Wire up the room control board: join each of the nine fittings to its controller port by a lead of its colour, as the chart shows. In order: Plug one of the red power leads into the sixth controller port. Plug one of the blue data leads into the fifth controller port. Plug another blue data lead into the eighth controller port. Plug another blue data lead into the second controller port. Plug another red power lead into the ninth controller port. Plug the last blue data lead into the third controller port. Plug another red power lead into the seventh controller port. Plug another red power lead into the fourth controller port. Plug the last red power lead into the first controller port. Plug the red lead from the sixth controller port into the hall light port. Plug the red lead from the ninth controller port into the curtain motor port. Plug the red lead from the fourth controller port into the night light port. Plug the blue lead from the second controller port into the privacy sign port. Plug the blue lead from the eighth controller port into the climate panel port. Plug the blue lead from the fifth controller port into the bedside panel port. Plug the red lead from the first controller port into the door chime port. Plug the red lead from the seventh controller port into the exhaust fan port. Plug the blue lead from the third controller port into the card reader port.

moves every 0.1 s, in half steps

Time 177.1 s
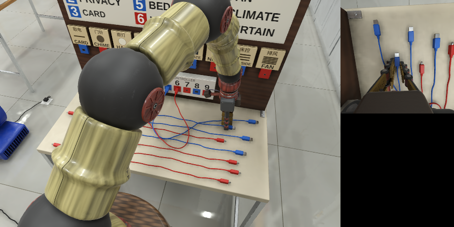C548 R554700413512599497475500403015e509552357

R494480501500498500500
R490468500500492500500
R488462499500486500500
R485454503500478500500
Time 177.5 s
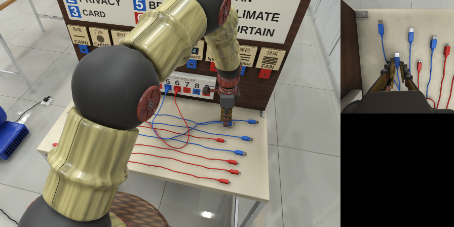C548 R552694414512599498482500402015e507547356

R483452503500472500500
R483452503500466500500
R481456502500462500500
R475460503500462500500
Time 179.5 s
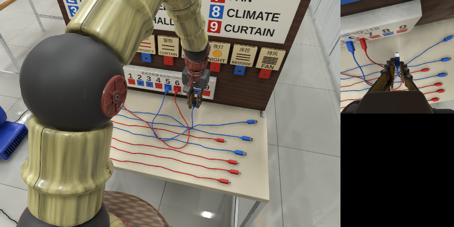C548 R519677423505599511593500464015e489528352

R497514542502474500500
R502510541500482500500
R502508537500488500500
R504504529502494500500
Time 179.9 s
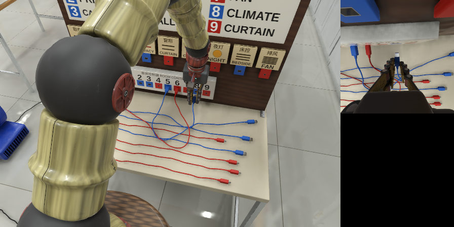C548 R519680432503599511597500476015e490534357

R502502519
hold
R500496500
hold
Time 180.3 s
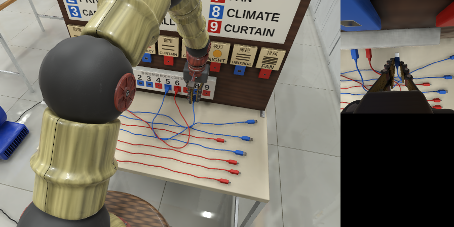C548 R520680434503599512597500476015e491536358

hold
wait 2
R500494502
R501494504500498498500
R502494509
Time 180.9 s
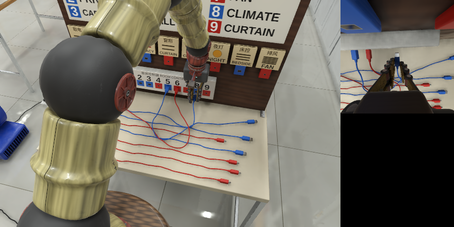C548 R520680435503599512597500476015e491536358

R502496509500498500500
R502496511
R500498508
R500496508
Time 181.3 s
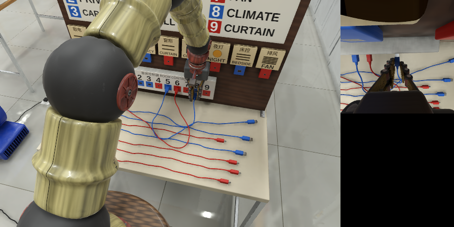C548 R521680437503599511597500477015e491538360

R502494509
R502494509502500498500
R504496511
R503492513
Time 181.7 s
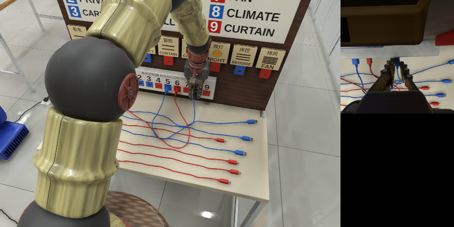C548 R521680439503599511597499477015e491539360

R503490515504500499500
R503490515
R505488517506500499500
R506488520507500497500
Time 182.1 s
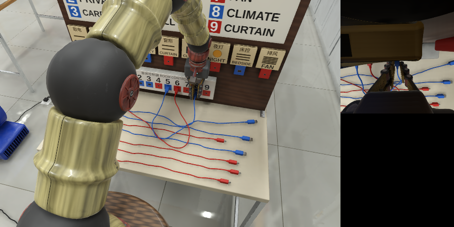C548 R521680440503599511597500477015e491540361

R506486522
R505486517507500497500
R504488511
R502490509504500499500
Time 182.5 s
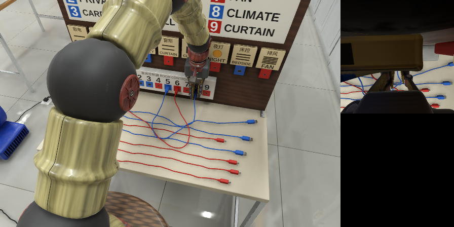C548 R522680441504599512597499477015e491540361

R501492504502500500500
R500494500500500500500
R499496496500500500500
R498498491498500502500
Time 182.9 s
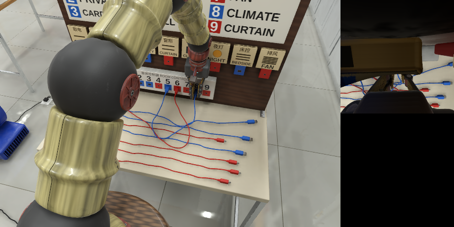C548 R522680441503599512597499477015e491540361

hold
hold
R496498491498500500510
R496498491498500500508
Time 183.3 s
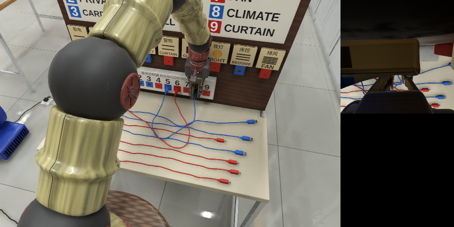C548 R522680441503599511597500477015e491540361

hold
hold
hold
hold
hold
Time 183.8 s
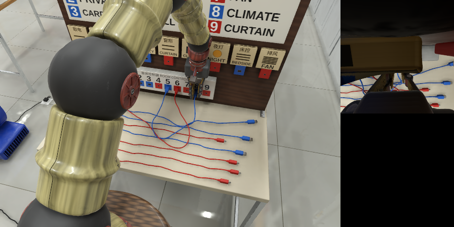C548 R521681440503599511597499477018e491539361

hold
R500494500
R500490498
R497482493500498500500
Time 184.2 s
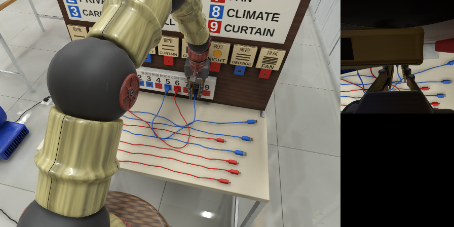C548 R521680440503599510597500477023e491539361

R488472481500494500500
R476466470500488500500
R459464461500482500500
R446468458500474500500
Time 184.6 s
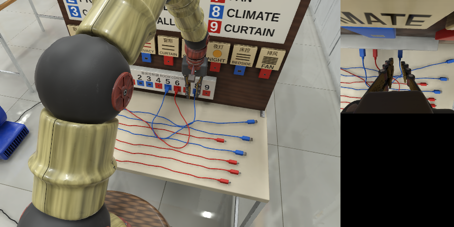C548 R517674435502599511599499485023e488532356

R430478463500468502500
R418486474500464502500
R408494491498462500500
R403498504500462500500
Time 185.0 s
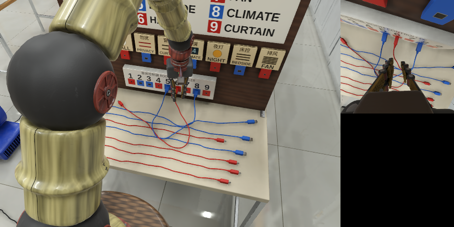C548 R500671429500599511599499510023e480526353

R399500511500462502500
R399502511500464502500
R399502513500464502500
R401500514500462502500
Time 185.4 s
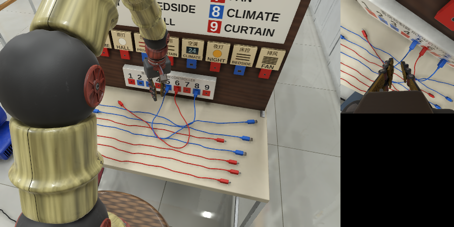C548 R479672432497599510593499537023e470526355

R401500512500462502500
R401502512502462502500
R401502512502462502500
R401502514502464502500
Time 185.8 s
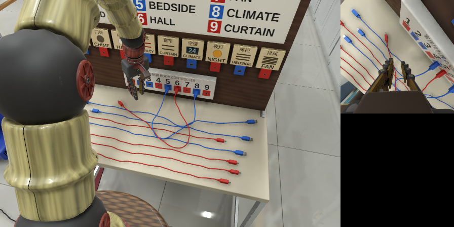C548 R457673435494599509579499561023e460527358

R401500514500464502500
R401500512500462502500
R403502512502462502500
R404506510502462502500
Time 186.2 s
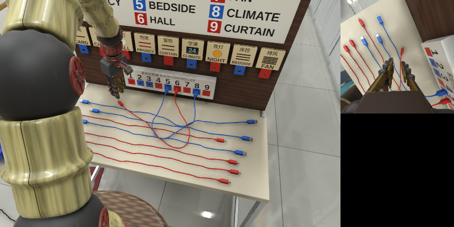C548 R436674439491599507559500580023e449530360

R407514505502462502500
R412524500502464502500
R424540494500468502500
R436550493500472502500
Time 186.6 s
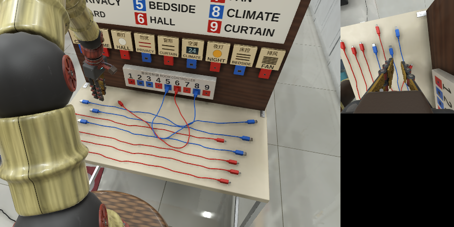C548 R417680439490599504536500593023e439537364

R455556491502480502500
R473550492502486502500
R489536494
R498522498
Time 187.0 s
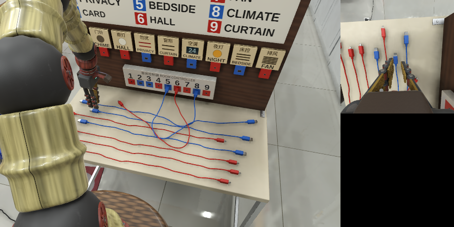C548 R410691438489599502525501597023e435545367

R503510496502500500500
hold
hold
R500496498
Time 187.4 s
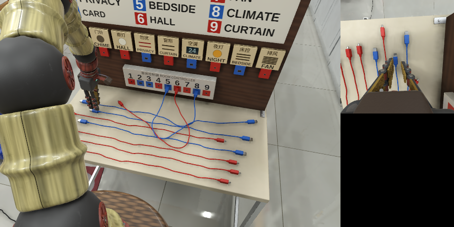C548 R410693438489599503525500597023e435546367

hold
hold
R503496496
R505496497
hold
